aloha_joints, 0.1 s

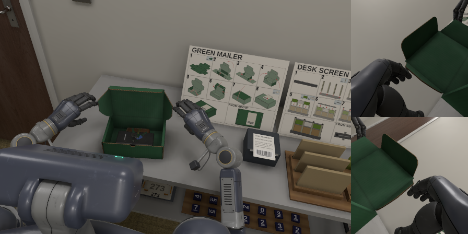R joints 52 38 -44 101 84 -43 -58, 593 -170 884, 77 39 -51, 28 51 81, 68, tips 15 9 126, 21 90 127, 4 94 126, -13 95 122, -28 95 107. L joints 23 29 -6 102 71 -59 -60, 590 168 884, 77 -38 -51, -29 50 -81, 68, tips 15 -9 125, 21 -90 126, 4 -95 125, -12 -95 122, -28 -95 107. Torso joints 342. Base. Camera -142 -133 1568, 73 -1 -68, 4 -100 6
[0.403, 0.506, -0.112, 1.787, 1.237, -1.027, -1.055, 0.71, 0.015, -0.009, 0.125, 0.021, -0.090, 0.126, 0.004, -0.095, 0.125, -0.012, -0.095, 0.122, -0.028, -0.095, 0.107, 0.900, 0.656, -0.773, 1.758, 1.468, -0.745, -1.006, 0.71, 0.015, 0.009, 0.126, 0.021, 0.090, 0.127, 0.004, 0.094, 0.126, -0.013, 0.095, 0.122, -0.028, 0.095, 0.107, 0.342, 0.000, 0.000, 0.000]

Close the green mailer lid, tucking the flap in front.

[0.408, 0.619, -0.117, 1.722, 1.207, -1.130, -0.857, 0.72, 0.015, -0.009, 0.124, 0.021, -0.089, 0.126, 0.004, -0.091, 0.125, -0.012, -0.092, 0.122, -0.028, -0.094, 0.107, 0.869, 0.770, -0.755, 1.695, 1.480, -0.820, -0.807, 0.74, 0.015, 0.009, 0.125, 0.021, 0.090, 0.126, 0.004, 0.092, 0.125, -0.013, 0.092, 0.122, -0.027, 0.094, 0.107, 0.341, 0.000, 0.000, 0.000]
